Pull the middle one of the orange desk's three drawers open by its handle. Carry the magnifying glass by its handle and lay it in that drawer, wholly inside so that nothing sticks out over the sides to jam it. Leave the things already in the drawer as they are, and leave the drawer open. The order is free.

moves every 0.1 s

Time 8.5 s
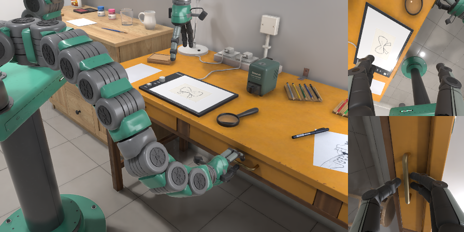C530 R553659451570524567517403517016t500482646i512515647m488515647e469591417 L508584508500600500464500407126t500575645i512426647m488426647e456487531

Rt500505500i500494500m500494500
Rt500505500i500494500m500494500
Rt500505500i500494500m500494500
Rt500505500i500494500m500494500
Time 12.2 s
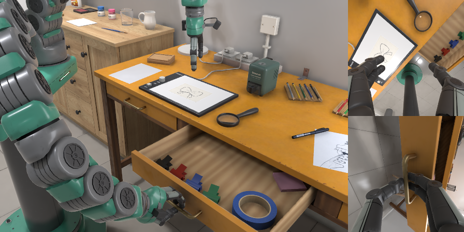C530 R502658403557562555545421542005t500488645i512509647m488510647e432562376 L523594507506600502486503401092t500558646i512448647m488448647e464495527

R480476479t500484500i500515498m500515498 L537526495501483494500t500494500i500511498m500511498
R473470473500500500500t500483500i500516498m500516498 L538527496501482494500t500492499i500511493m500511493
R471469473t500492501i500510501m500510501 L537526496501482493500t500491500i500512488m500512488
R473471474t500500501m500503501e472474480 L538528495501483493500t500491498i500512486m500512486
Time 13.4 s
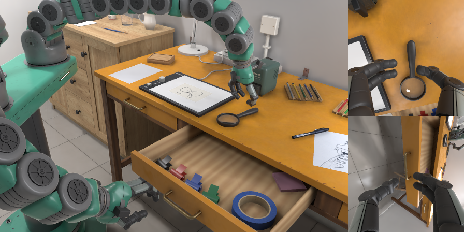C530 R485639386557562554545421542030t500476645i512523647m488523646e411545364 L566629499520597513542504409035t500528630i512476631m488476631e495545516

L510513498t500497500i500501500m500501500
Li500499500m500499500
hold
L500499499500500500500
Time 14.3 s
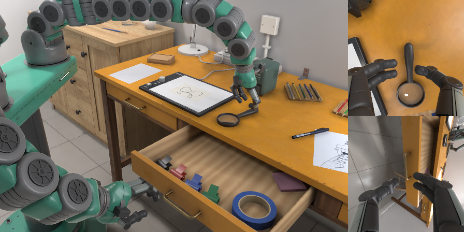C530 R485639386557562554545421542030t500476645i512523647m488523646e412545364 L568632499520597513542503409032t500525630i512476630m488476630e497551515

L503507498500501500500
L504512497499502500500
L504516496499502501500
L503518498500502501500
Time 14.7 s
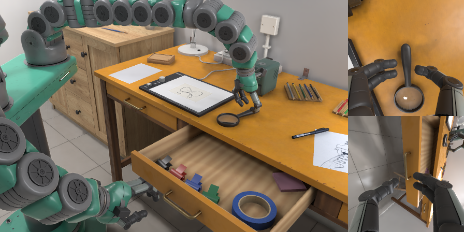C530 R485639386557562554545421542030t500476645i512523647m488523646e412545364 L569635498521597512540503409032t500525630i512476630m488476630e498557515

L500517499
L500511499
L500508499
hold
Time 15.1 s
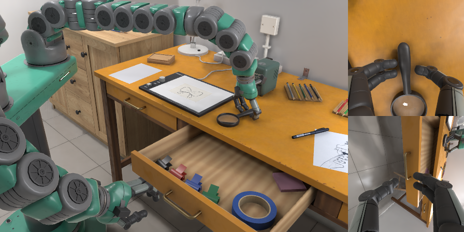C530 R485639386557562554545421542030t500476645i512523647m488523646e412545364 L570641497520597512539503408032t500525630i512476630m488476630e499561514

L500502500
Lm500500501
L500501500
Lt500498500i500502500m500502501
L500501500500501500500t500495500i500505501m500504501
L500502500500502500500m500504501
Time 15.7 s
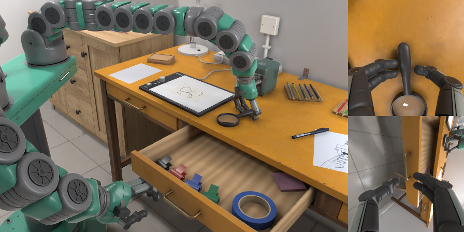C530 R485639386557562554545421542030t500476645i512523647m488523646e412545364 L570641497520597512539503408030t500524630i512477630m488477630e499561514

L500502500500504500500t500496500i500505500m500504501
L500502499501505500500i500506500m500504501
L500503499501504501500t500497500i500506500m500504501
L500503500500503501500t500502499i500500499m500504500
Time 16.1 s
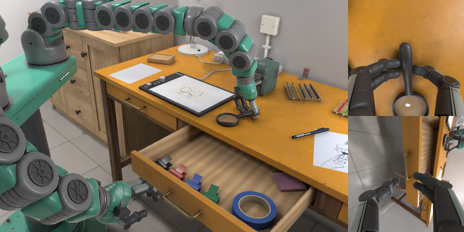C530 R485639386557562554545421542030t500476645i512523647m488523646e412545364 L569642497520597512533505406021t500520630i512482632m488482630e499562515

Lm500504501
Lm500504501
Lm500504501
Lm500504501
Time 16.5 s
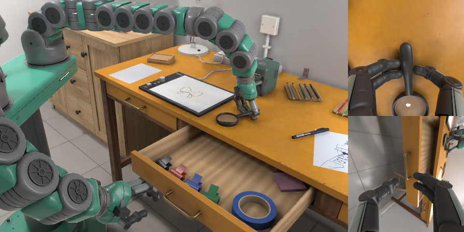C530 R485639386557562554545421542030t500476645i512523647m488523646e412545364 L569642497520597511532505405021t500522629i512481630m488486629e499562515

Lm500504501
Lm500501501
Lt500491497i500506498m500504499
L501501500t500483492i500512494m500509495
L501497500t500479487i500516491m500514491
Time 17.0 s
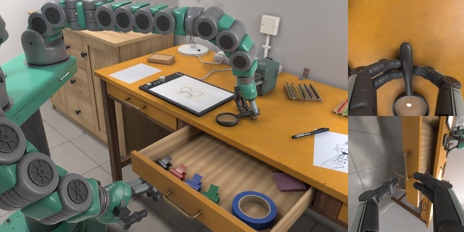C530 R485639386557562554545421542030t500476645i512523647m488523646e412545364 L570642497520597511532505405016t500519629i512483630m488488629e499562515

L500492500t500481488m500515491
L499485501t500484491i500514493m500514493
L497479501t500487494i500512495m500512494
L494471499500502500500t500486493i500513494m500514492
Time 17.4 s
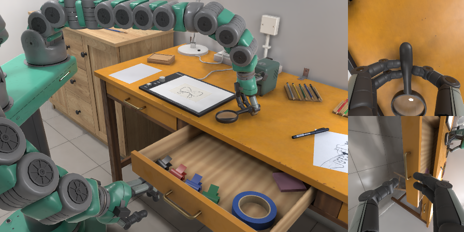C530 R485639386557562555545421542030t500476645i512523647m488523646e412545364 L569636497520597511532504405015t500518628i512483630m488488630e499557515

L489467496500505500500t500484492i500515493m500515491
L486474488500510500500t500482490i500516492m500517490
L485482479500515500500t500481489i500517491m500518489
L483493474501518500500t500482489
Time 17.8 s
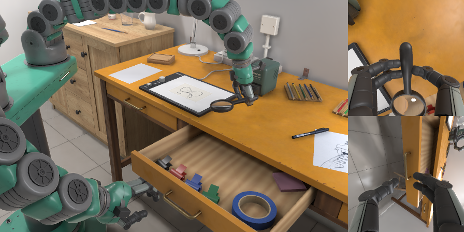C530 R485639386557562555545421542030t500476645i512523647m488523646e412545364 L564626493522597509519505402015t500517628i512483630m488488630e493543514

L484496474500518500500
L485499474500518500500
L485500474500518500500
L485499474500519500500
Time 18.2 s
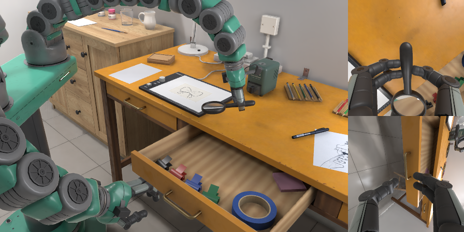C530 R485639386557562555545421542030t500476645i512523647m488523646e412545364 L557625482524597504493505400015t500517628i512483630m488488630e488539509

L486499474499519500500
L486498473499519500500
L485498474500518500500
L486498475500518500500
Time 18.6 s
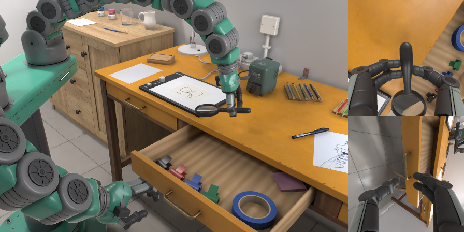C530 R485639386557562554545421542030t500476645i512523647m488523646e412545364 L551625471525597497467505406015t500517628i512483630m488488630e484536506

L485499474499518500500
L486499474499518500500e493503495
L486500474500519500500m500518488e494505495
L485501473500519500500e495506495
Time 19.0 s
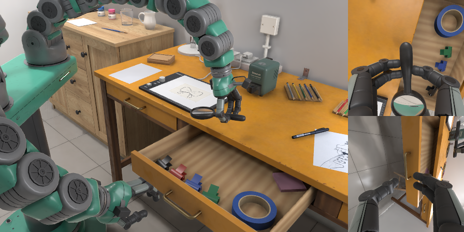C530 R485639386557562555545421543030t500476645i512523647m488523646e412545364 L546624461524597491446506416015t500517628i512483630m488488630e481537503

L486501474499518500500
L486508474499518500500
L487516477500517500500
L490526484500512500500
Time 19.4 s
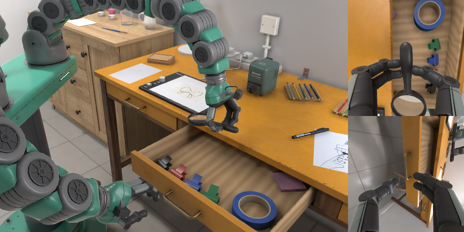C530 R485639386557562554545421542030t500476645i512523647m488523646e412545364 L539628449521597484424506435015t500517628i512483630m488488630e480542501

L495530491500506500500
L499526497
L499517499
L500507501
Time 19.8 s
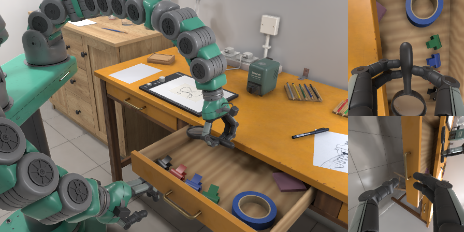C530 R485639386557562554545421542030t500476645i512523647m488523646e412545364 L538638446520596483421506439015t500517628i512483630m488488630e481549499

Lt500482490m500518487
hold
hold
L500504500
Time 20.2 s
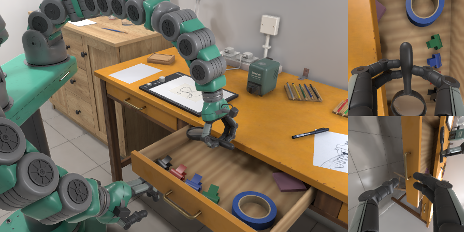C530 R485639386557562554545421542030t500476645i512523647m488523646e412545364 L538639447520596483421506439015t500517628i512483630m488488630e481549499

L499511499
L498521498
L497529498
L497535497
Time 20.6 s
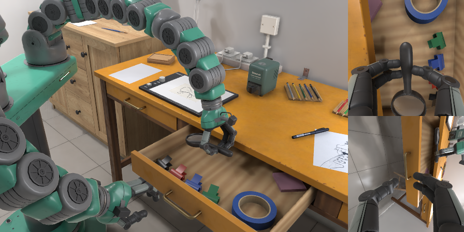C530 R485639386557562554545421542030t500476645i512523647m488523646e412545364 L537645446520597483421506439015t500517628i512483630m488488630e481554498

L496536497
L496531498
L498523499
L500517499e501515501
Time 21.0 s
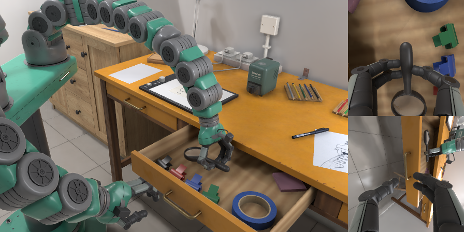C530 R485639386557562554545421542030t500476645i512523647m488523646e412545364 L536658445520597483421506439015t500517628i512483630m488488630e482563496

L500515499
L500514500t500482490m500519486
L499512500
hold
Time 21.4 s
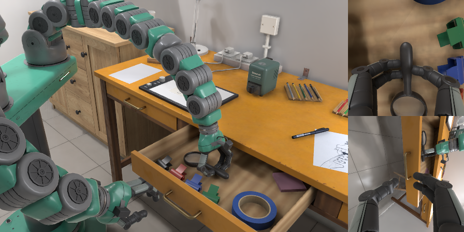C530 R485639386557562554545421542030t500476645i512523647m488523646e412545364 L536665445520597483421506439015t500518629i512484630m488488629e483568496

L499502500
Lt500485492i500514492m500516489
Lt500488495i500512494m500514491
Lt500491496i500509495m500511493
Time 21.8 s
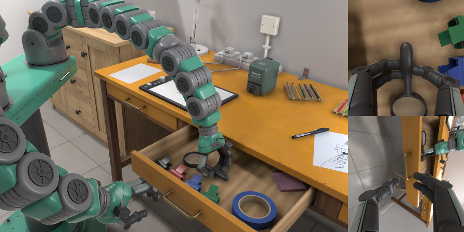C530 R485639386557562554545421542030t500476645i512523647m488523646e412545364 L536666445520597483421506439015t500518629i512484630m488489629e483569496

Lt500496499i500503499m500504498
L500499500t500500499i500499500m500499500
Lt500500499
L500499500t500501499i500498500m500499500
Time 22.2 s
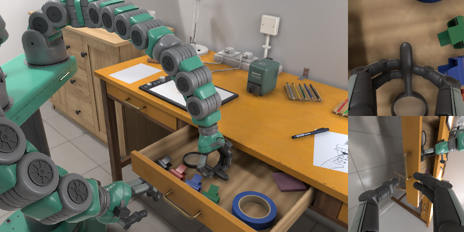C530 R485639386557562554545421542030t500476645i512523647m488523646e412545364 L536666445520597483421506439018t500520630i512482631m488487630e483568496

L500496500t500502499i500498499m500498499
L500491500t500504500i500495500m500494500
L500485500t500504500i500497500m500491500
L500480500t500501500m500493501
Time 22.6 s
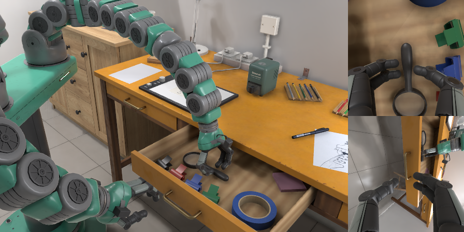C530 R485639386557562554545421542030t500476645i512523647m488523646e412545364 L536663445520596483421506439025t500523629i512479631m488483630e482565496

L500473500
L500466500
L498458498
L495453497500500500500
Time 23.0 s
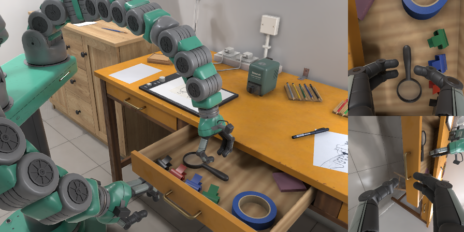C530 R485639386557562555545421542030t500476645i512523647m488523646e412545364 L536651445520596483421506439028t500523629i512478631m488478630e480555497

L490453496e487466501
L487454495
L486461494
L489468494
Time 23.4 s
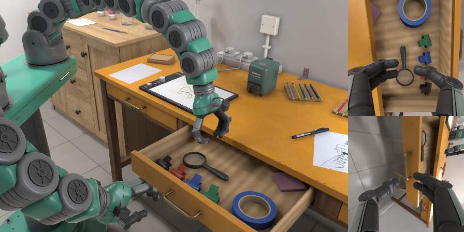C530 R485639386557562555545421542030t500476645i512523647m488523646e412545364 L531630443521596483421506439028t500523629i512478631m488478630e474541497

L492478496
L494488498
L497495499
hold
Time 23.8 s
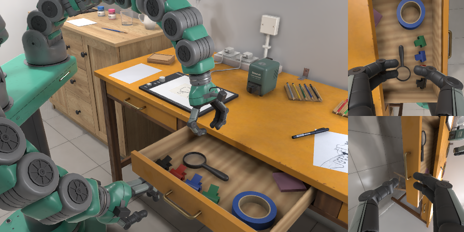C530 R485639386557562555545421542030t500476645i512523647m488523646e412545364 L528624442521596483421506439028t500523629i512478631m488478630e471536496

hold
hold
hold
hold
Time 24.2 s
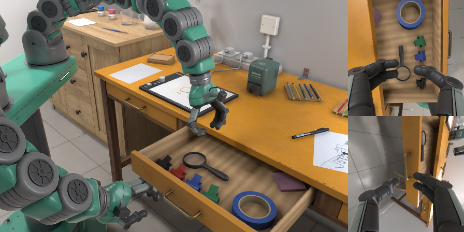C530 R485639386557562554545421542030t500476645i512523647m488523646e412545364 L528624442520596483421506439028t500523629i512478631m488478630e471536496

hold
hold
hold
hold
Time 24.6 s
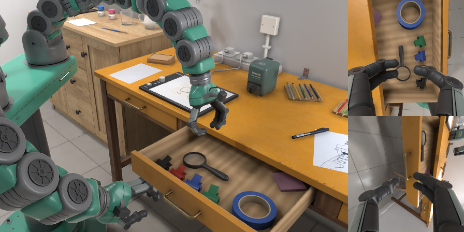C530 R485639386557562554545421542030t500476645i512523647m488523646e412545364 L528624442520596483421506439028t500523629i512478631m488478630e471536496

done
